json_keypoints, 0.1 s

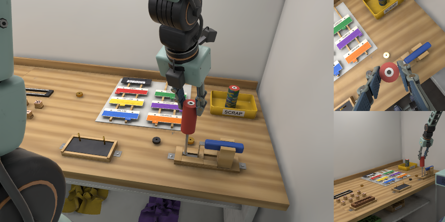R 453 -168 198, 38 -15 -91, -37 -93 0, 39. Base. Camera -67 -170 541, 81 10 -58, 15 -99 4
{"arm": {"points": [407.7, -150.4, 307.7, 463.8, -141.1, 198.0, 441.9, -195.7, 197.9]}, "base": [0.0, 0.0, 0.000]}

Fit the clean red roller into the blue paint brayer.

{"arm": {"points": [407.8, -150.5, 303.9, 461.9, -146.1, 194.2, 444.0, -190.8, 194.1]}, "base": [0.0, 0.1, 0.000]}
